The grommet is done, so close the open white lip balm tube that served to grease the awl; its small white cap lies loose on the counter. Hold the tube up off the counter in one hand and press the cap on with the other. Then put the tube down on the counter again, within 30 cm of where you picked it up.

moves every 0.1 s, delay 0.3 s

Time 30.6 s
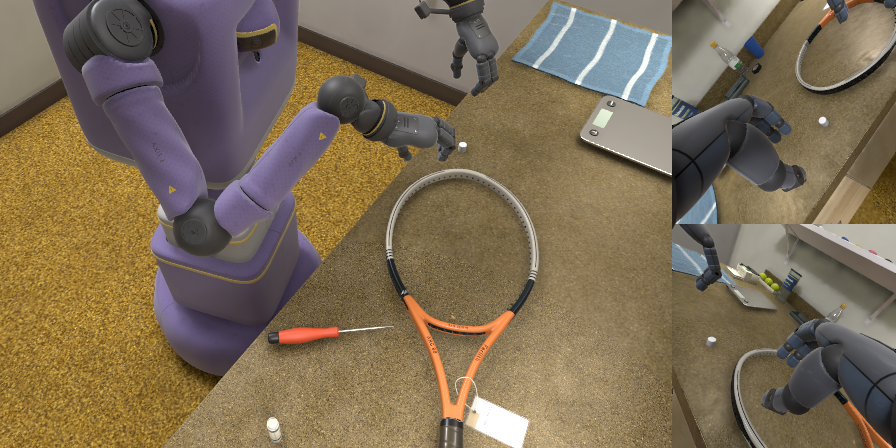C551 R539662421530594516595473485044t516510606i526570606m507570606e450666387 L569665475500600500441500581044t517490606i526430607m507430607e533620568

R469494464507515493500 L496515474
R470495464507515493500 L497515480
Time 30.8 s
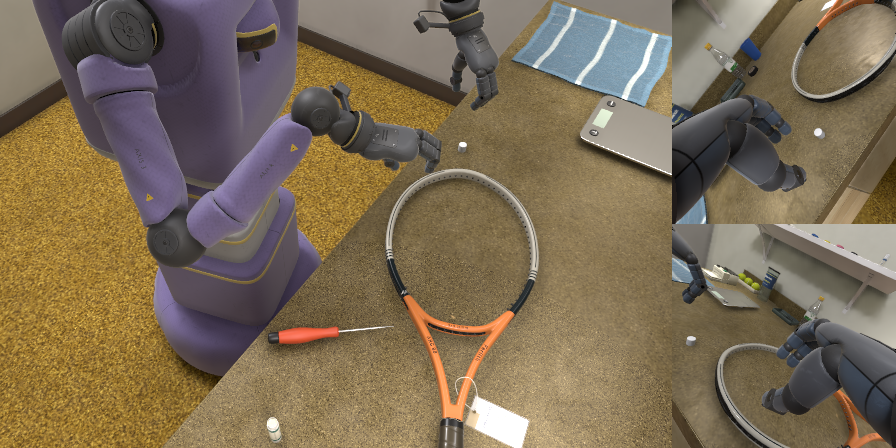C551 R533660413537591517591468473044t516510606i526570606m507570606e441668383 L568668468500600500441500581044t517490606i526430607m507430607e534621561

R470495464507515492500 L498514485
R469496464507515492500 L498514492
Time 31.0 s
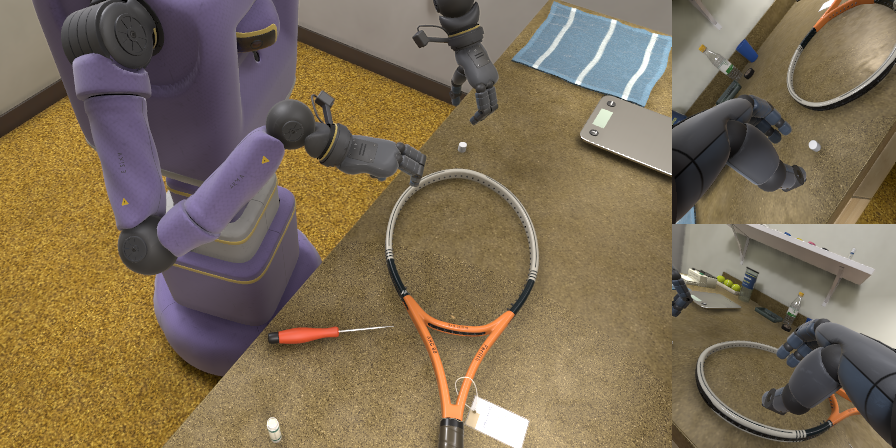C551 R526659405545588517585464461044t516510606i526570606m507570606e430668381 L567671461500600500441500581044t517490606i526430607m507430607e533623554

R469498463507515492500 L498512497
R470499464507515492500 L499506499
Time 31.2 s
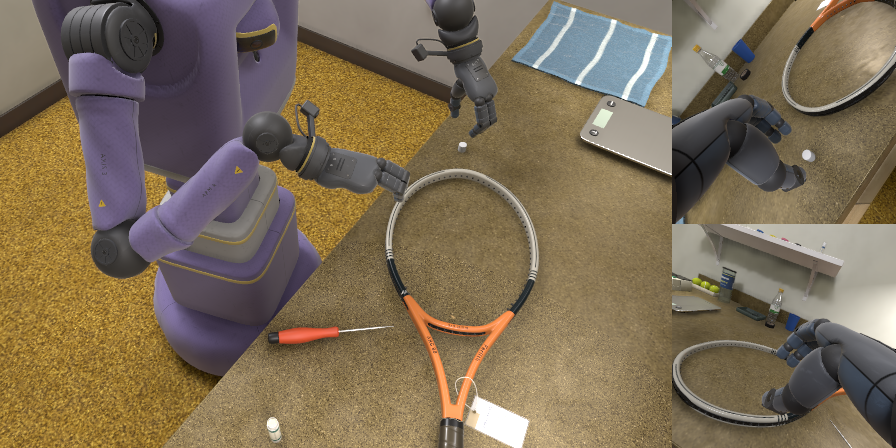C551 R520658397552584516578462450044t516510606i526570606m507570606e420669379 L567675457500600500441500581044t517490606i526430607m507430607e533625549

R470499464507515492500
R471499464507516492500
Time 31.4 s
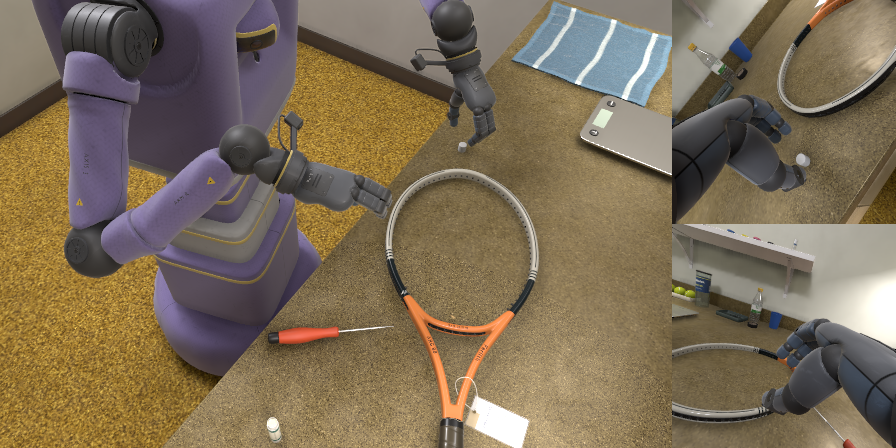C551 R513657388558580515569460440044t516510606i526570606m507570606e410669380 L566678455500600500441500581044t517490606i526430607m507430607e532626547

R471500464507516492500
R471502463507515492500
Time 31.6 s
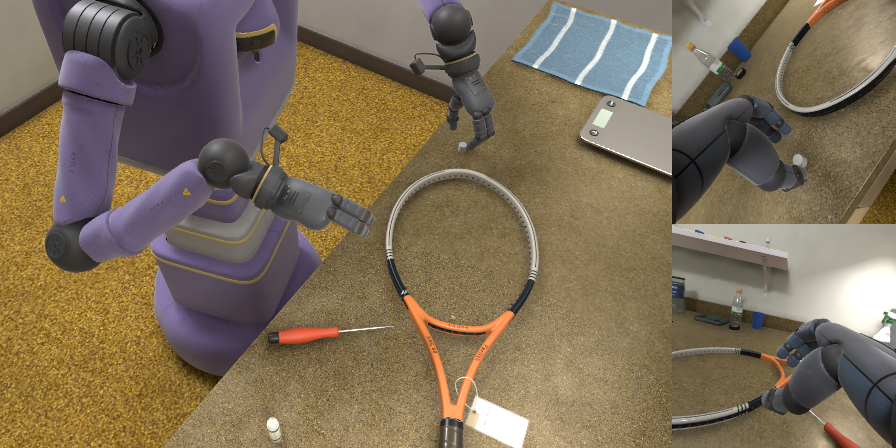C551 R507657380565575512559460430044t516510606i526570606m507570606e401671384 L566679455501600500441500581044t517490606i526430607m507430607e532627546

R472503463507515492500e485508521
R472504464507515492500
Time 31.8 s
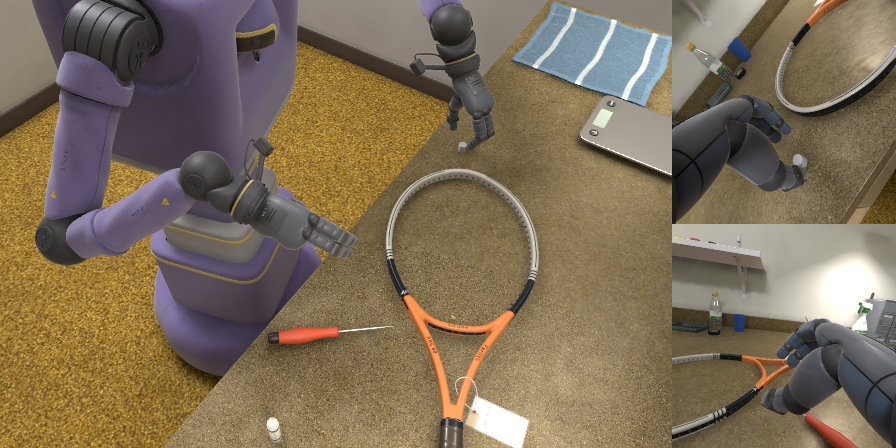C551 R501657372571570508548461421044t516510606i526570606m507570606e394674389 L566679455501600500441500581044t517490606i526430607m507430607e532628546

R472505464507515493500
R473506463507515492500
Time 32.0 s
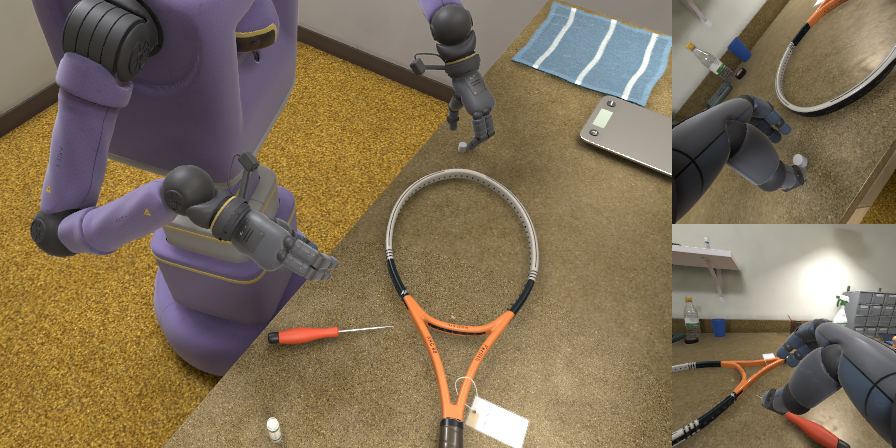C551 R495658363575565504536463415044t516510606i526570606m507570606e390676394 L566679455501600500441501581044t517490606i526430607m507430607e532628546

R474507463507515492500
R475509464507515492500
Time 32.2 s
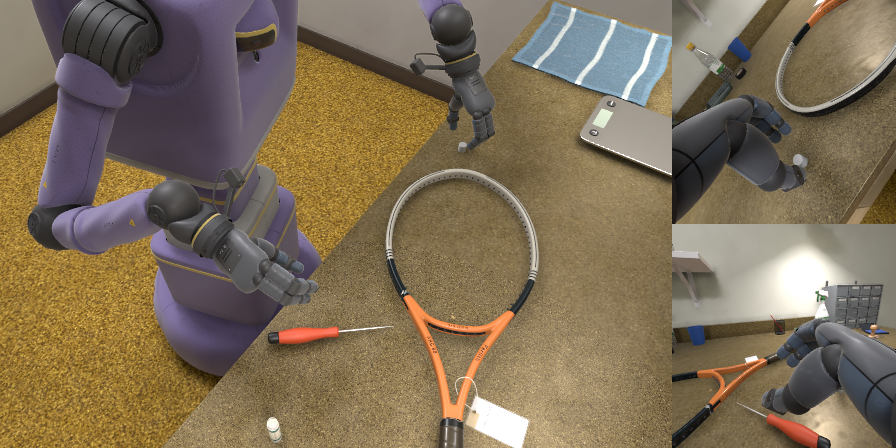C551 R488659355579561498524466409044t516510606i526570606m507570606e387678399 L566679455501600500441501581044t517490606i526430607m507430607e532627546

R476511464507515492500
R478515463507516492500e514510510
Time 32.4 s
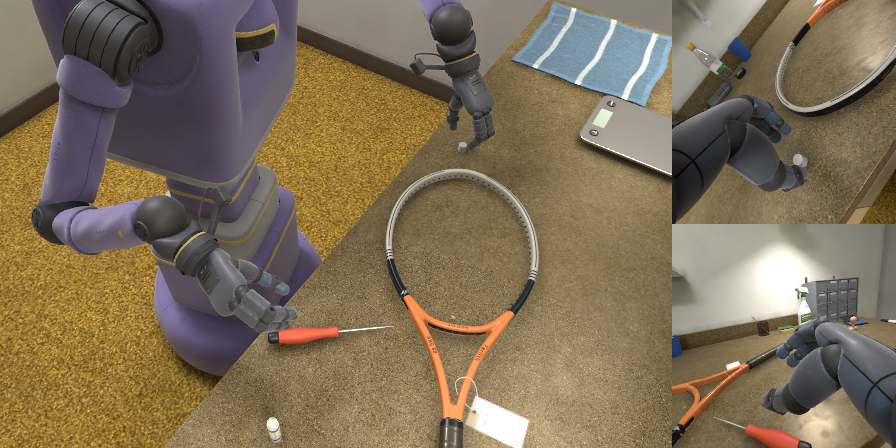C551 R483660346583556492512470405044t516510606i526570606m507570606e386680403 L566679455501600500441500581044t517490606i526430607m507430607e532627546

R481519464507516492500
R487523468506515493500
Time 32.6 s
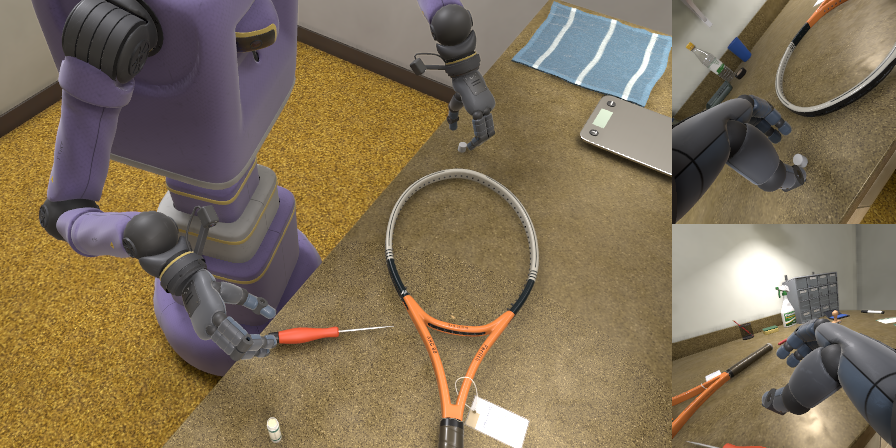C551 R477663338585552486499475403044t516510606i526570606m507570606e387682407 L566679455501600500441500581044t517490606i526430607m507430607e532627546

R492527473506514493500
R498524482505511494500
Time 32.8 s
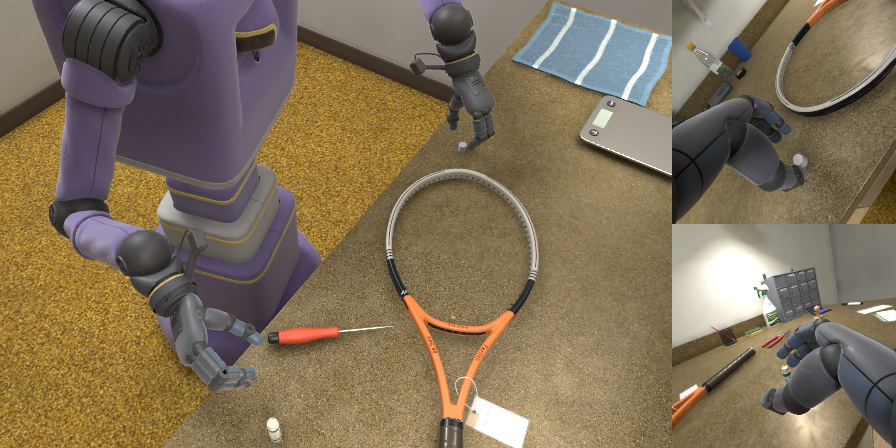C551 R473666329586547479486481403044t516510606i526570606m507570606e389684409 L566679455501600500441501581044t517490606i526430607m507430607e532627546

R503520491504508496500
R503511497502505498500
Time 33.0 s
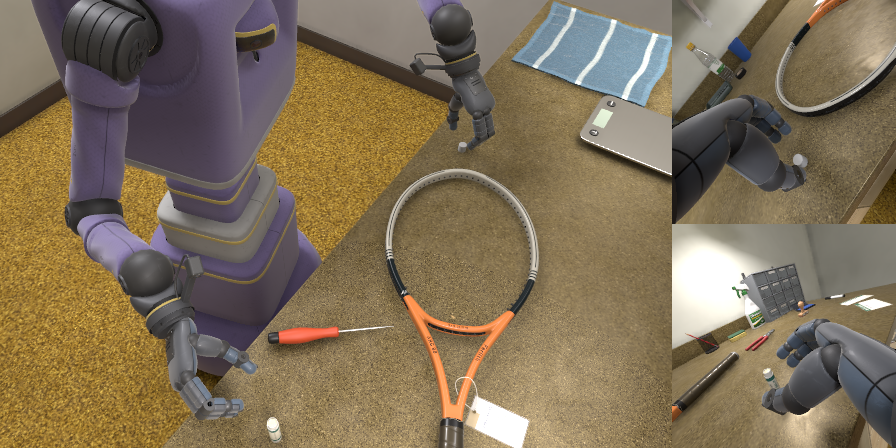C551 R470672322585544471475487404044t516510606i526570606m507570606e394687411 L566679455501600500441501581044t517490606i526430607m507430607e532627546

hold
hold
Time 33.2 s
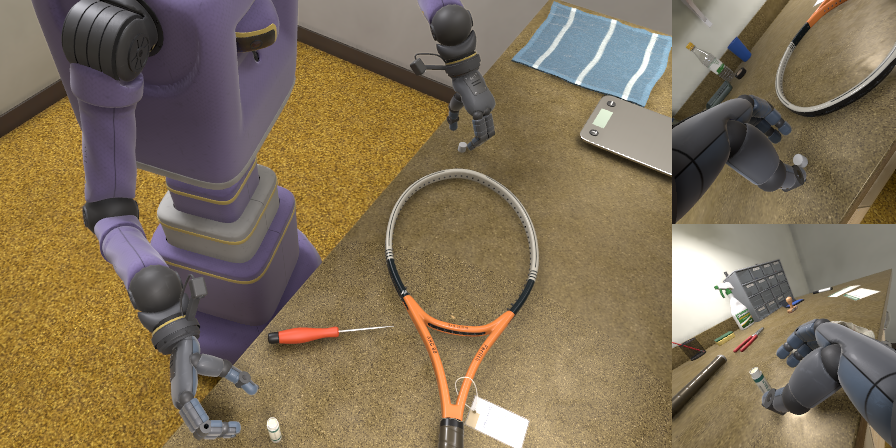C551 R470678318585541467467492406044t516510606i526570606m507570606e400689414 L567679455501600500441500581044t517490606i526430607m507430607e532627546

hold
hold
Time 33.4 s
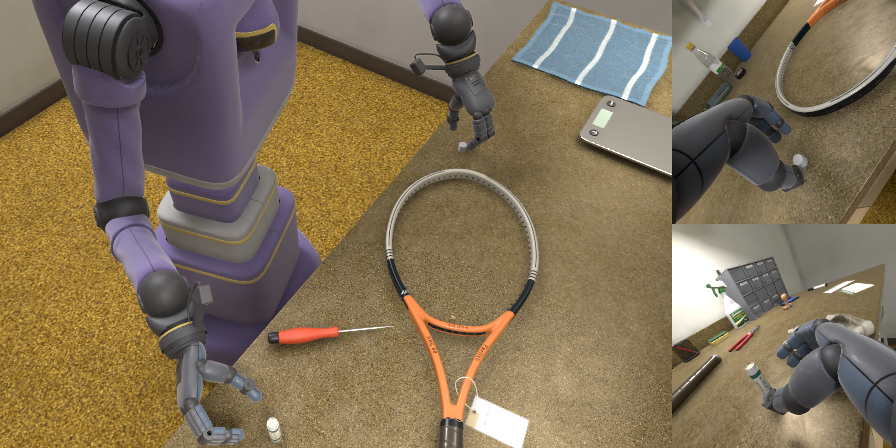C551 R471680318584541465464493407044t516510606i526570606m507570606e404691415 L566679455501600500441500581044t517490606i526430607m507430607e532627546

hold
R500498502 L500498502
R500498503 L500498503
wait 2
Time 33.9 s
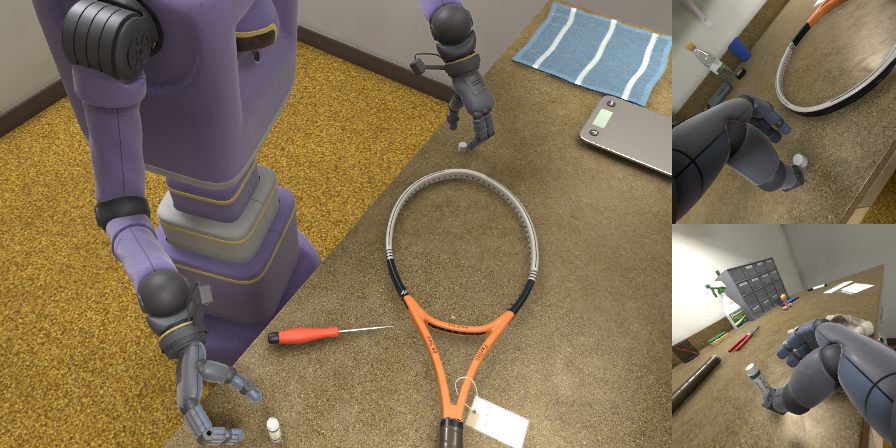C551 R471680318584541465464493407044t516510606i526570606m507570606e405691416 L566679455501600500441501581044t517490606i526430607m507430607e532627546

L499499501
hold
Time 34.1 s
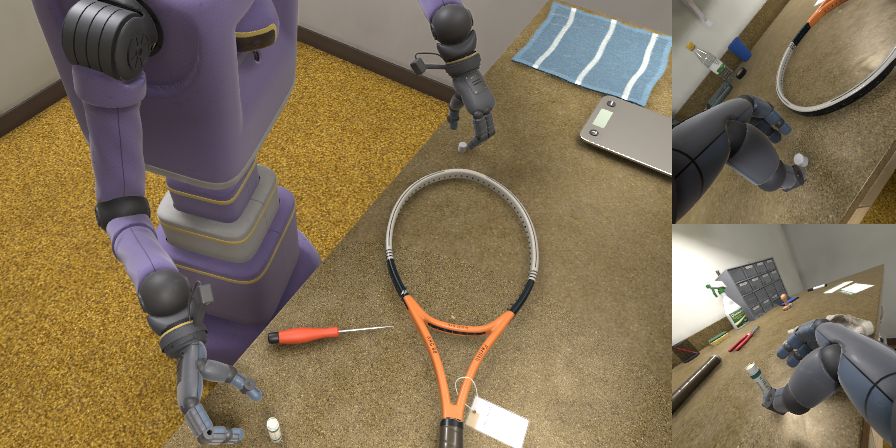C551 R471680318584541465464493407044t516510606i526570606m507570606e405691416 L567679455501600500441500581044t517490606i526430607m507430607e532627546

R503500499 L499503501
R509504495 L500509502
R514507493t500506500i500495500m500495500 L501514502t500495500i500505500m500505500
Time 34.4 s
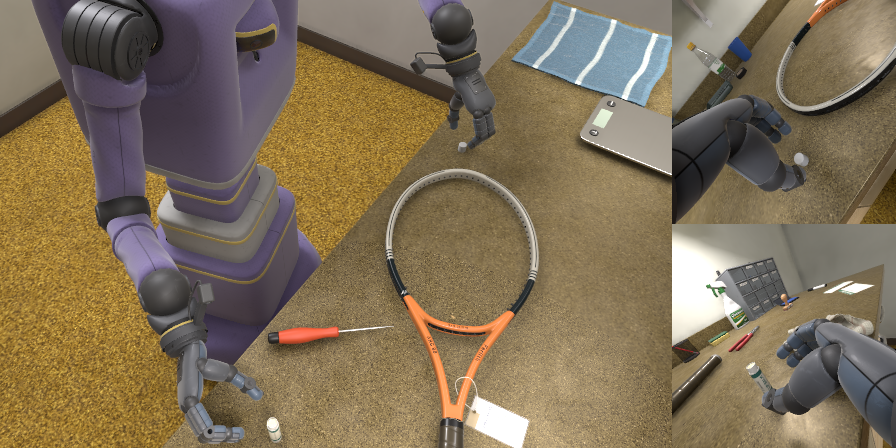C551 R471680318584541465464493407044t516510606i526570606m507570606e405691416 L567679455501600500441501581044t517490606i526430607m507430607e532627546

R515508493 L501514501
R514507494i500495500m500495500 L500512501i500505500m500505500
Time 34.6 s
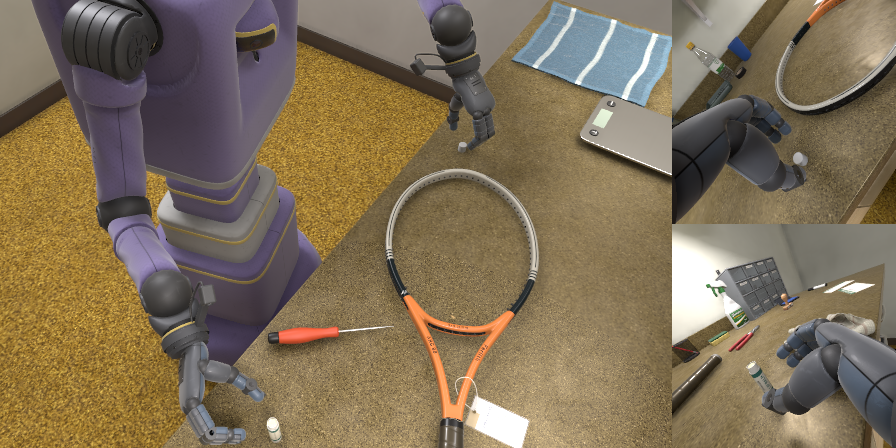C551 R472680318584541465464493407044t516510606i526570606m507570606e405691416 L567680455501600500441500581044t517490606i526430607m507430607e532628546

R511504496t500505500i500495500m500495500 L499509502t500496500i500505500m500505500
R507502498t500505500i500495500m500495500 L499505501t500496500i500505500m500505500
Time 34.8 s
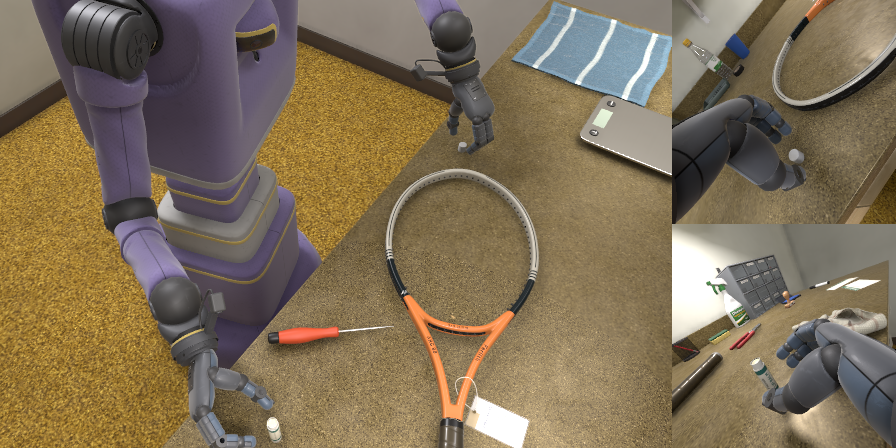C551 R476683316584541465464493407040t516513606i526568607m507568607e408691414 L567684455501600500441500581040t517488606i526432607m507432607e532629546

Ri500495500m500495500 L499501501t500496500i500505500m500505500
Rt500505500i500495500m500495500 Lt500496500i500505500m500505500
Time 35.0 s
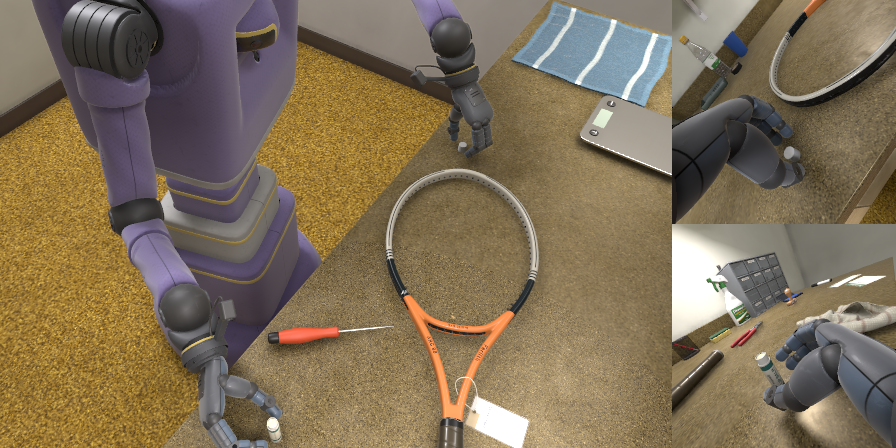C551 R479684314584541465464493407034t516516606i526565607m507565607e412691414 L567687455501600500441500581035t517485606i526435607m507435607e531631545

Rt500506499i500495500m500495500 Lt500496500i500505500m500505500
Ri500495500m500495500 Lt500496500i500505500m500505500
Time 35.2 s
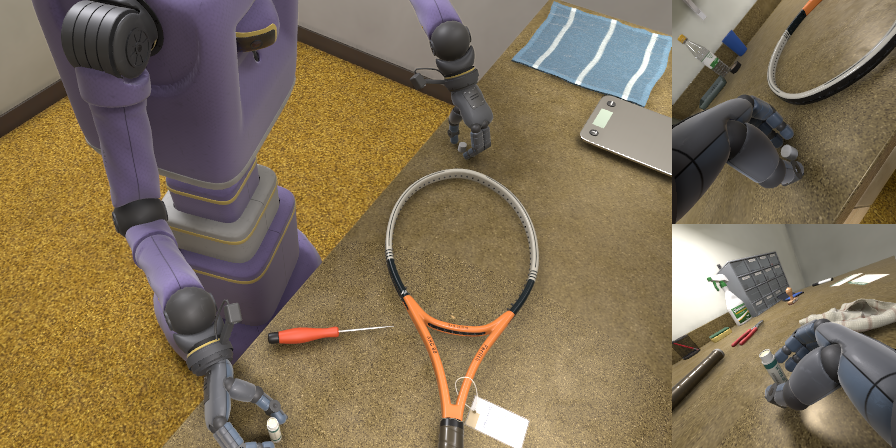C551 R480685314584541465464493407027t516519606i526561607m507561607e413691413 L568688455501600500441501581029t517483606i526439607m507439607e531632545

Rt500505500i500495500m500495500 Lt500496500i500505500m500505500
Ri500495500m500495500 Lt500495500i500505500m500505500
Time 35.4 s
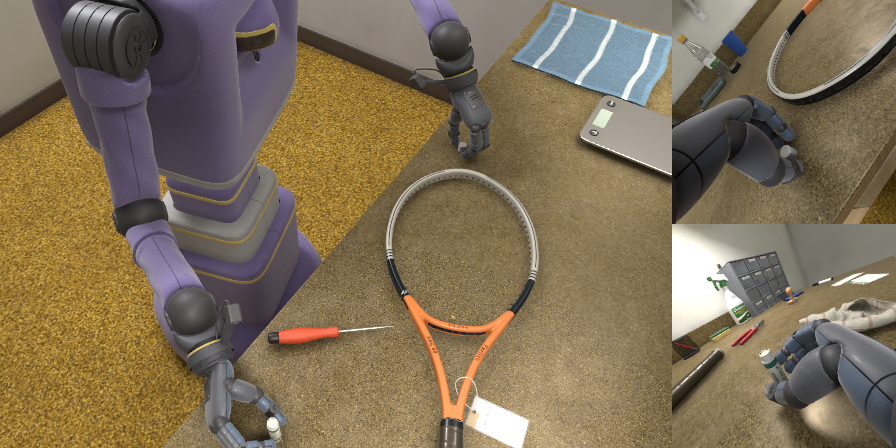C551 R480685314584541465464493407022t517521606i526559607m507559607e414691413 L567688455501600500441501581024t517481606i526441607m507441607e531632545

Rt500504500i500495500m500495500 Li500505500m500505500
Rt500501500i500499500m500499500 Lt500495500i500505500m500505500
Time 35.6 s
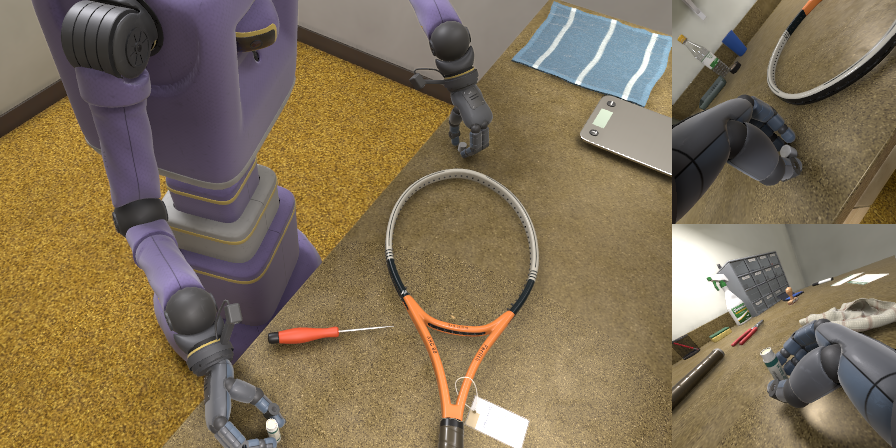C551 R480685314584541465464493407016t517524605i526556607m507556607e414691413 L567688455501600500441501581019t517479606i526444607m507444607e531632545

Rt501515495i500492496m500496498 Lt500495500i500505500m500505500
Rt503528488i500483491m500491496 Lt499500500i500506500m500500499
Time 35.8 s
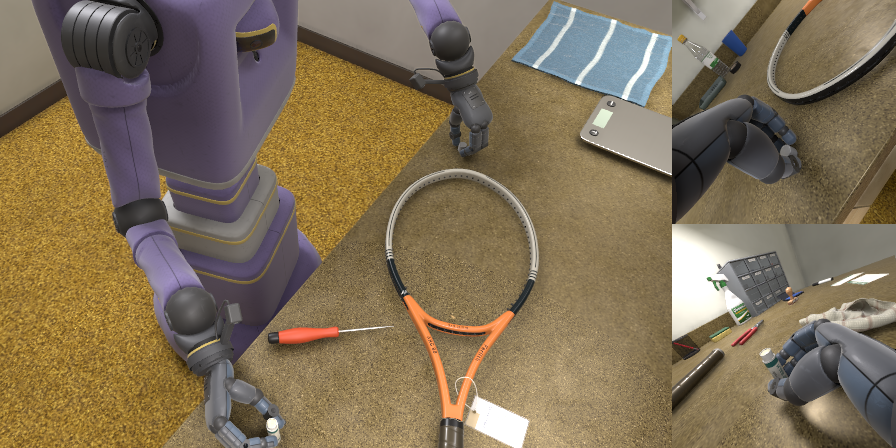C551 R480685314584541465464493407013t517525606i526553607m507553607e414691413 L567688455501600500441501581013t517476606i526448607m507448607e531632545

Rt505536481i500477486m500487494 Lt499497499i500502499m500501499
Ri500477486m500487494 Lt501484494i500510495m500505497
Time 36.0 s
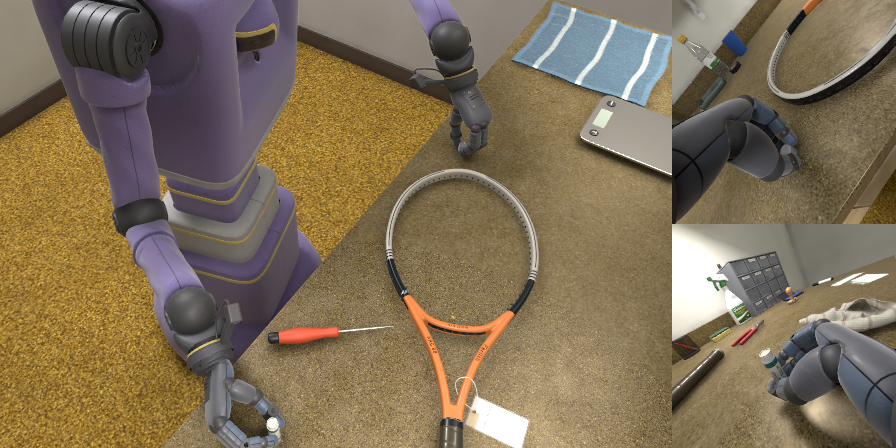C551 R480685314584541465464493407012t517525606i526553607m507553607e414691413 L567688455501600500441501581009t517475606i526450607m507450607e531632545

R499493502500498500500i500476486m500486494 L499496501t503470487i500518489m500510495
R500483503500495500500m500486493 L499491501t504463481i500524485m500513493
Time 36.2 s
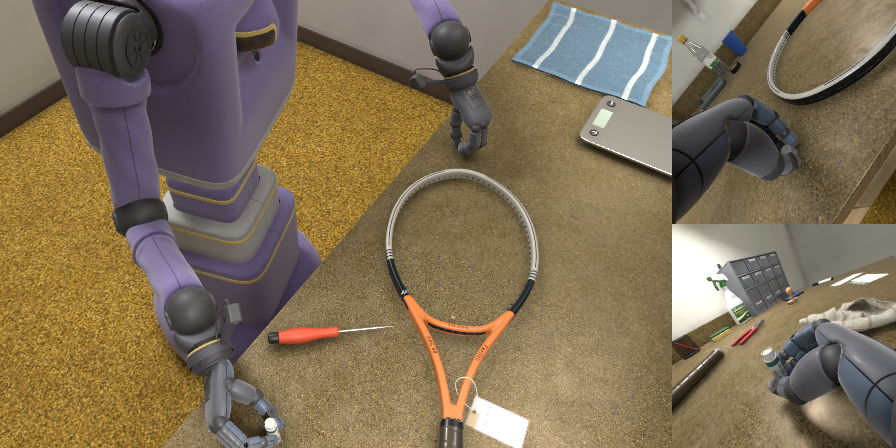C551 R480685314584541465464493407009t517528605i526552606m507552606e414691413 L567687455501600500441501581009t517475606i526451607m507451607e531632545

R504475510499491500500e481493484 L498484501499500500500t503466482m500513493
R509472522499488501500e479492486 L497480501498501500500t502469485i500522486m500513494
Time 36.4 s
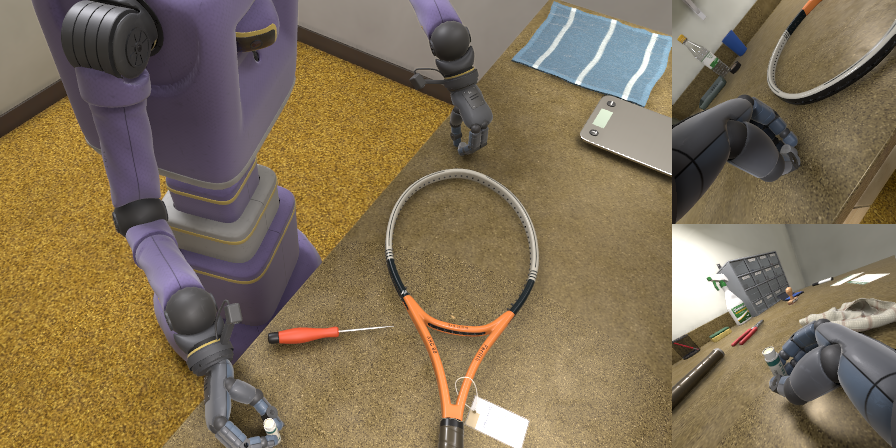C551 R480685314584541465464493407008t517529605i526552606m507552606e414691413 L567688455501600500441500581006t518473605i526451606m507451606e531632545

R514475533500486501500e481493491 L497478500498503499500t500476489i500518489m500510495
R519480541500484501500e484495495 L496475498497504498500t500477490i500518490
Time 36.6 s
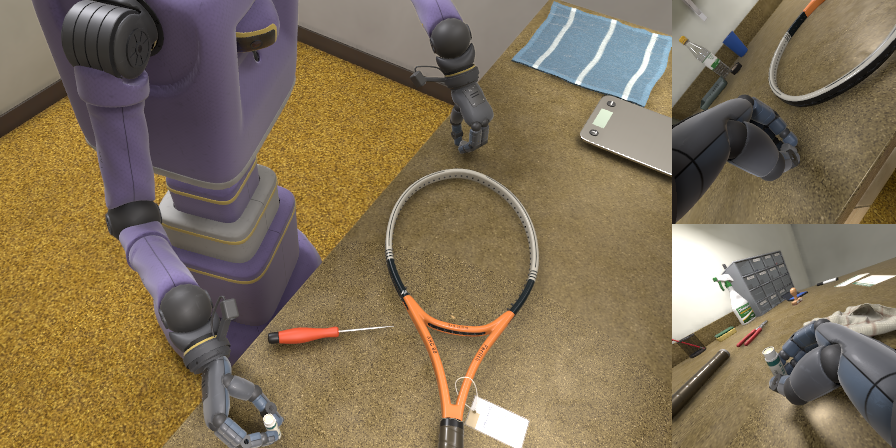C551 R480681315586541469469493405008t517529605i526552606m507552606e411690411 L567685455501600500441500581004t519471605i526452606m507452606e531631545

R522486545500483501500e486496497 L493473495496504498500
R523491547500483500500e488497498 L490472493496505498500
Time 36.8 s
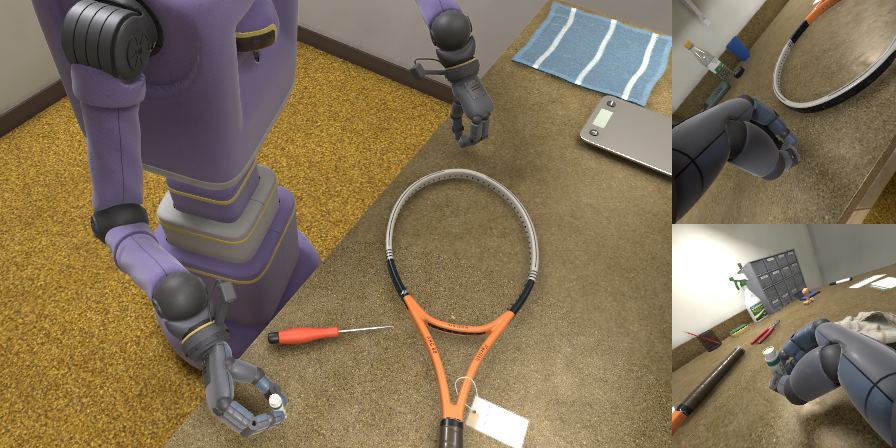C551 R483675320588541477478492403008t517529605i526552606m507552606e406688408 L567681455501600498442502582004t519471605i526452606m507452606e532629546

R522494547500483500500e490497497 L489472492496505498500
R522495547500483501500e493497496 L488473491496505498500
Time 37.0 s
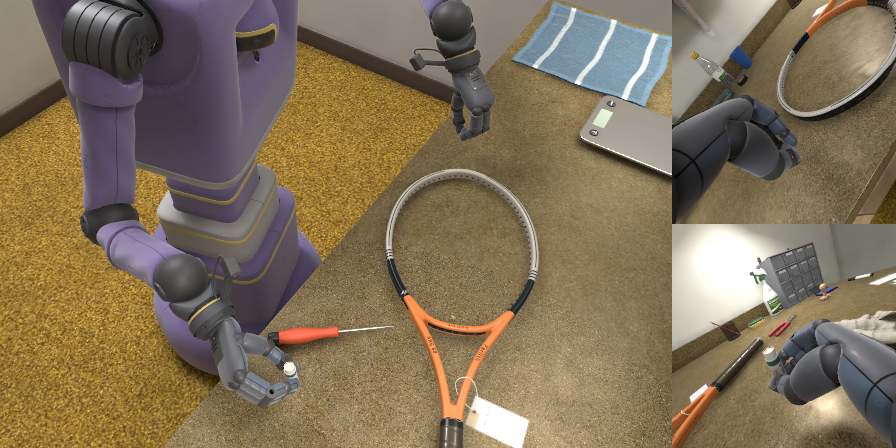C551 R488672330590542488491492401008t517529605i526552606m507552606e402687407 L566676454502600496445505583004t519471605i526452606m507452606e532627547

R523496548499483501500e496496494 L486475489496505498500
R523497547499483500500 L484477487496504498500
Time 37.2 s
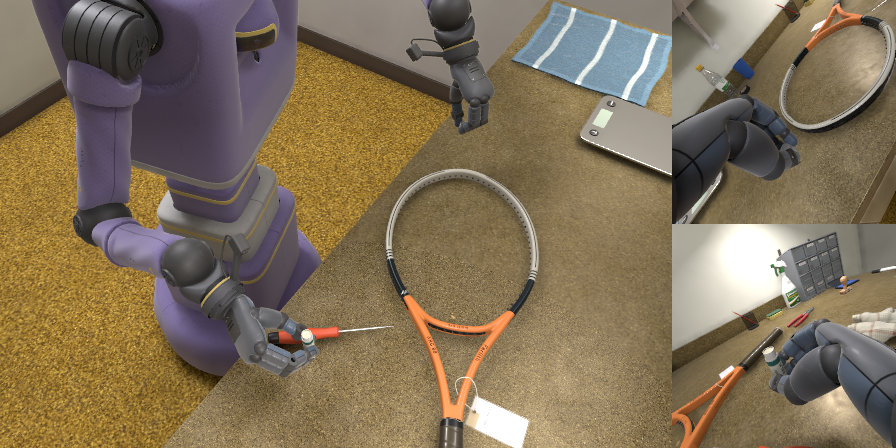C551 R493670340591542500503492400008t517529605i526552606m507552606e400687407 L564670452504600493448508585004t519471605i526452606m507452606e532625548

R523497547500483500500 L482478485496504499500
R523497547500483501500 L482480484496505498500
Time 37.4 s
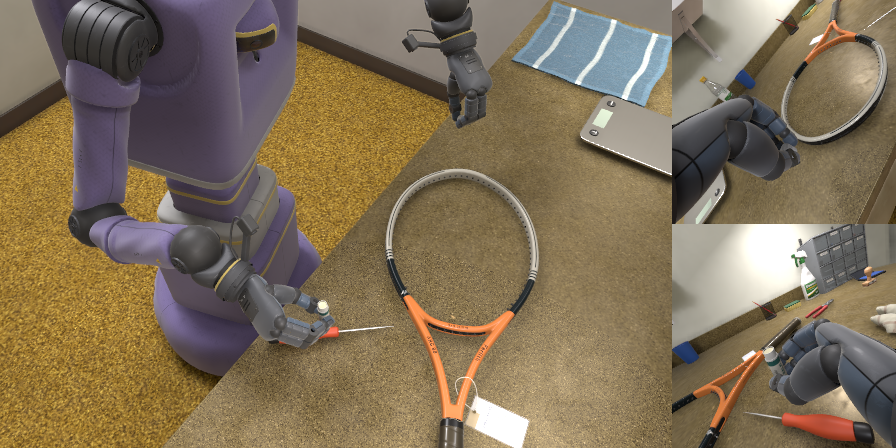C551 R498670351589543511516492402008t517529605i526552606m507552606e398686406 L561664449505599490452511587004t519471605i526452606m507452606e533623548

R523498548500483501500 L482482484495505498500t499476489
R523498547500483501500 L481484484495505498500
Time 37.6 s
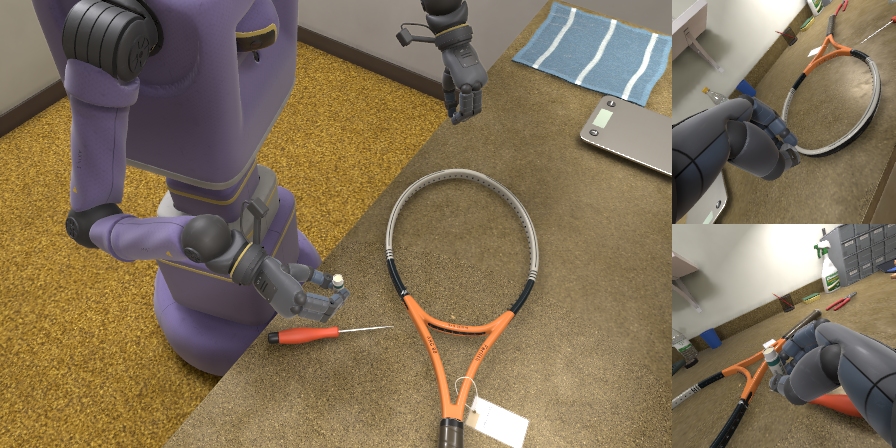C551 R504670361587543522528492404008t517529605i526552606m507552606e397685405 L558660446506599487454514588004t519471605i526452606m507452606e533621547

R523497547499483501500 L479486483496505498500
R524498547499483501500 L479488481496505498500
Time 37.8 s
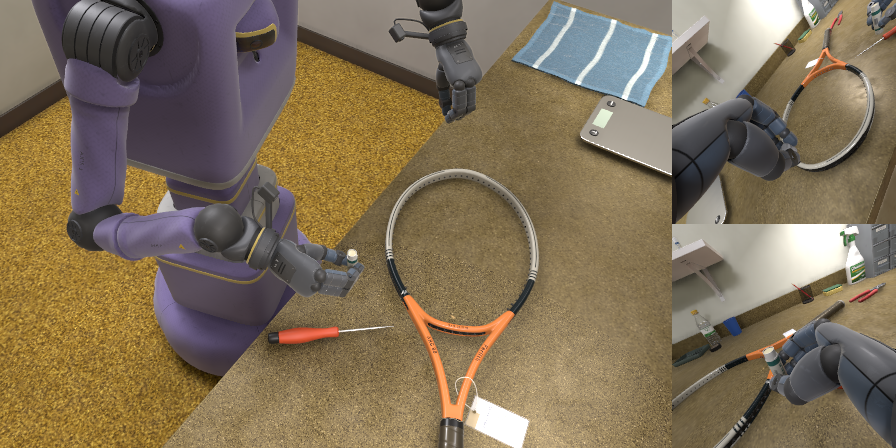C551 R509669372583544533540492409008t517529605i526552606m507552606e398685403 L554656442507598483458518589004t519471605i526452606m507452606e532620545

R524499547500483501500 L479491481496504498500
R523498547500483501500 L479493482496504498500
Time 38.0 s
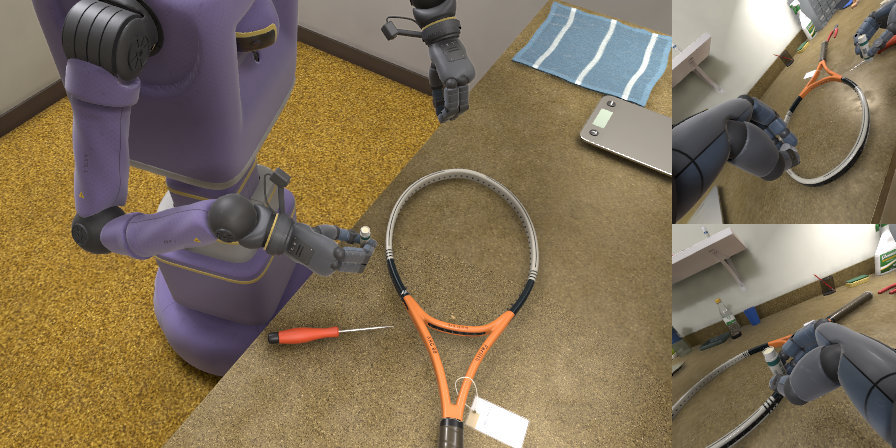C551 R514669382578545544552493415008t517529605i526552606m507552606e401684402 L550653438507598480462521590004t519471605i526452606m507452606e532619543

R522498546500484500500 L479496482496505498500
R521498542500486500500 L481500484496504499500t498476490
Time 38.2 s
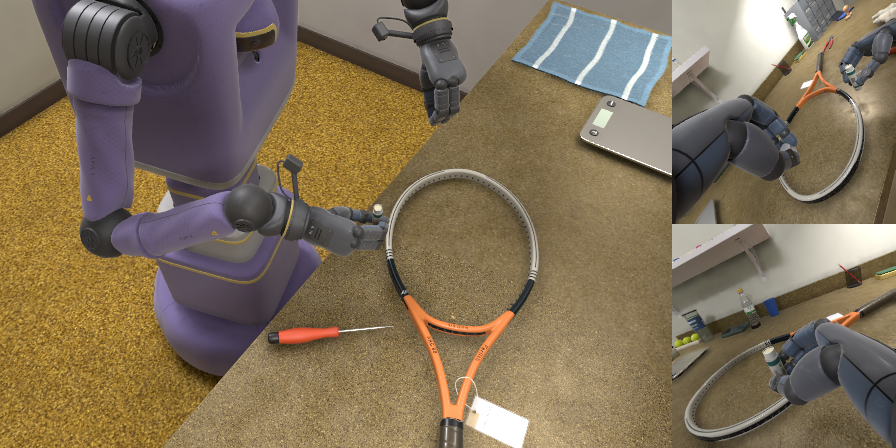C551 R520669393571546553562493422008t517529605i526552606m507552606e405684399 L545650433508597477466525591004t519471605i526452606m507452606e532618541

R518498536500488500500 L484503486497503499500
R513498528500490501500 L487505489497503499500
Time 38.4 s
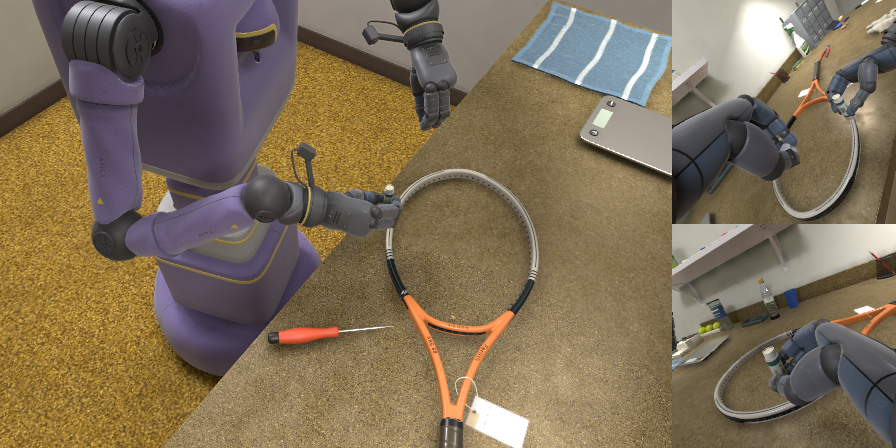C551 R525669403564546561572493431008t517529605i526552606m507552606e410684398 L541649429508596474469528591004t519471605i526452606m507452606e531618538

R507498518500494500500 L490506492498502499500
L492506495499501499500
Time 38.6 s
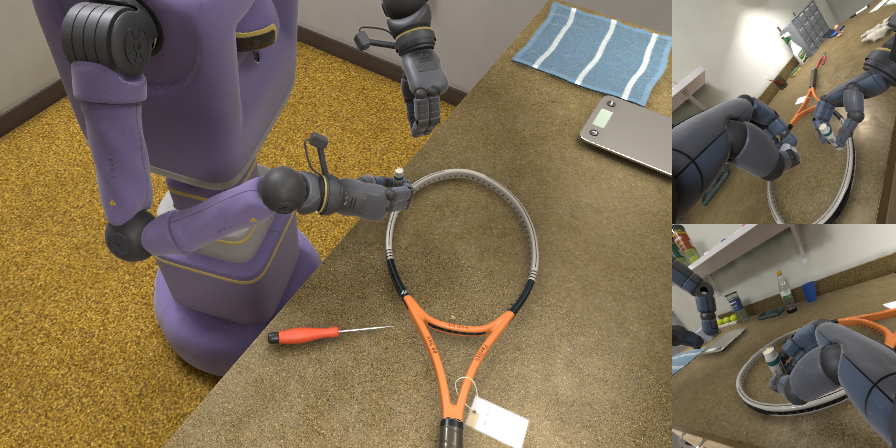C551 R529669412557546568578493438008t517529605i526552606m507552606e416684397 L537650425508595471472530591004t518471605i526452606m507452606e530619535

R500498502500499500500 L494504497
hold
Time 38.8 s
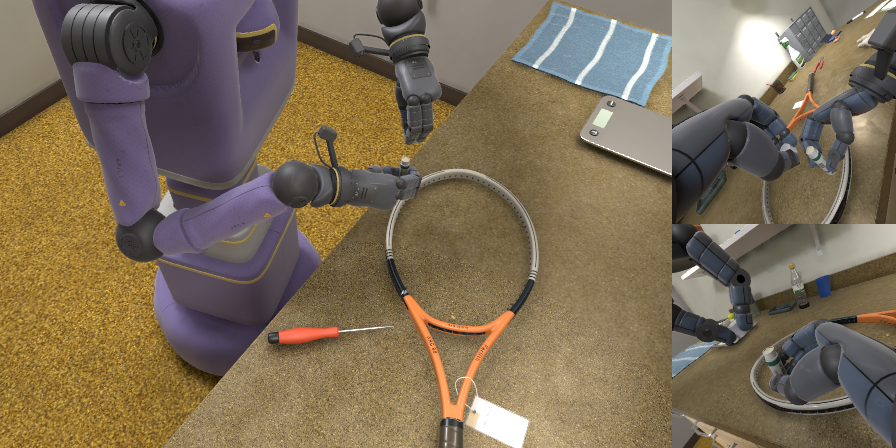C551 R532669417552547571582494444008t517529605i526552606m507552606e421683397 L535652423508595469474532591005t518472605i526452606m507452606e529621533

hold
hold
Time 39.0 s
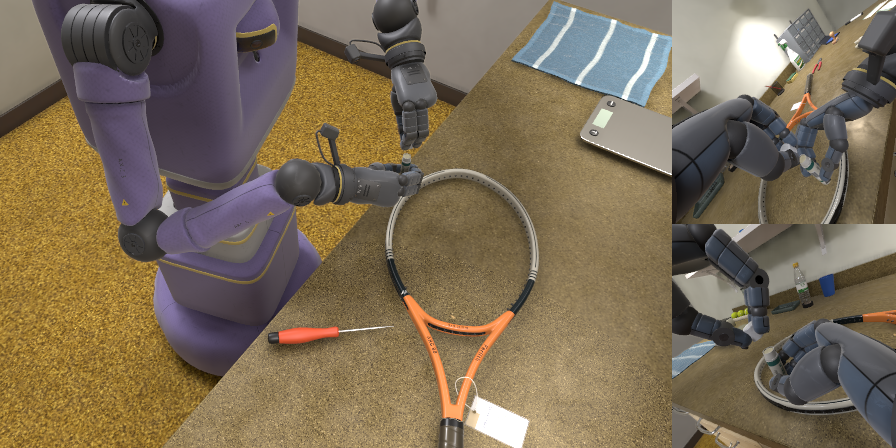C551 R532669418552546572583494444008t517529605i526552606m507552606e422683397 L533653421509595469475532591005t518472605i526452606m507452606e529622531

L500503502
L500508502501500500500
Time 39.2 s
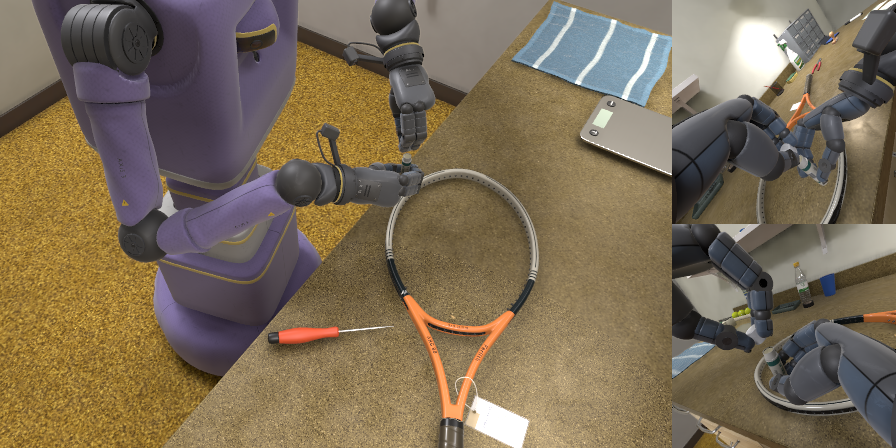C551 R532669418551547572583494445008t517529605i526552606m507552606e422683397 L533653421509595469475533591005t518472605i526452606m507452606e528622531

L500508502
L499505502
